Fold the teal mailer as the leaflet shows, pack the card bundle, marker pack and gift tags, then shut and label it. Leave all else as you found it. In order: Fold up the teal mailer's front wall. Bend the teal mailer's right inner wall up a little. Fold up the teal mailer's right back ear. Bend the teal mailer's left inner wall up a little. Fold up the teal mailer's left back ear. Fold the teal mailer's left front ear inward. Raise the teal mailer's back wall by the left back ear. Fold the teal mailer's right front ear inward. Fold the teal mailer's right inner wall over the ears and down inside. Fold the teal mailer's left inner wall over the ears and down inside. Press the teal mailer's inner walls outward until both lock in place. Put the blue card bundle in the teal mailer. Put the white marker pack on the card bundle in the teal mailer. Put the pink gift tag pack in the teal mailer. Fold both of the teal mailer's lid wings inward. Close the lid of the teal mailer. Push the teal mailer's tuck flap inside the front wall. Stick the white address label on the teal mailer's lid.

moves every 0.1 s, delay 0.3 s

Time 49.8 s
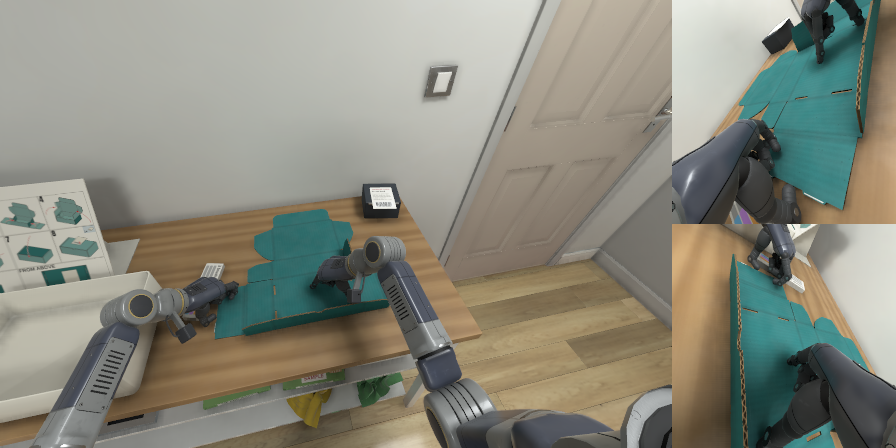C543 R499664352500600501408499538073t515487623i515606624m506544574r490540566l478539560e552634276 L429667342507599512447514417030t514484607i516422607m506456575r490460566l479461560e409627239

Rt501505502 L509483501t503498499
Rt501506502 L513478501
L517479502t506498498
Rt503508503 L520482503t506497498
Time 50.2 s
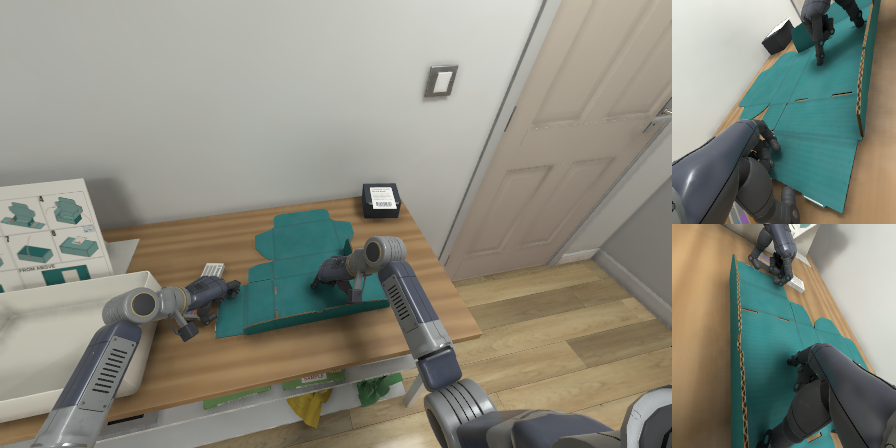C544 R500664352499600501408499539074t514485622i515605624m506544574r490540566l478539560e552634276 L431664342507599512446514417031t513485608i516422607m506456575r490460566l479461560e408627239

L523485503t507497498e496497509
Rt505509503 L524489503e497497509
Rt505510503i502504498 L519497502
L511503501t506500499
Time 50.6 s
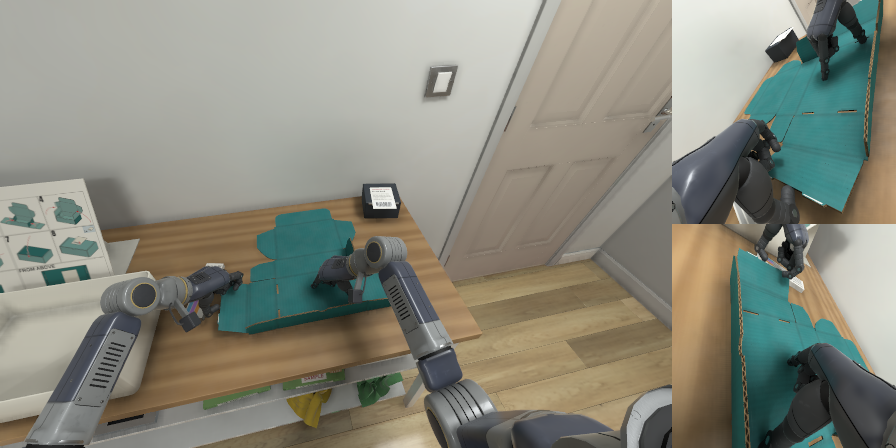C543 R500664352499600501408499538075t512484622i514605624m506544574r490540566l478539560e552634276 L435656343507599512446514417029t514484607i516422607m506456575r490460566l479461560e406625243

Rt506510504 Lt505502500
Rt506510504i502503498
Rt507511504 L505506499t504504501
Ri502504498 L504504501500501500500t503505501
